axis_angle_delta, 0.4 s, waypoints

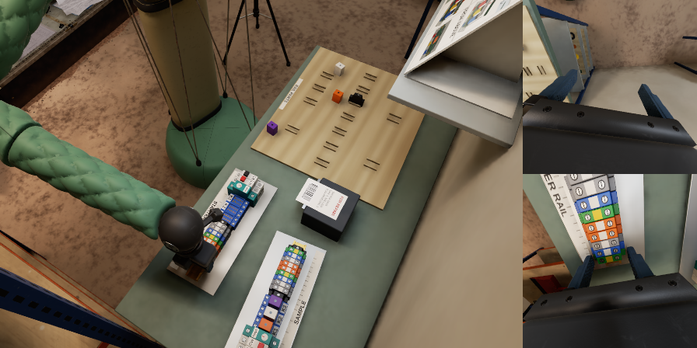R 764 -553 52, 0 0 -100, 94 33 0, 60. L 498 547 254, 0 0 -100, 0 100 0, 110. Base. Camera 1075 -625 953, -37 34 -86, 67 74 0

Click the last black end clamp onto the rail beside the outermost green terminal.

right position: -0.6 4.6 6.6
left position: 0.0 0.0 0.0
base: 0.0 0.0 0.0
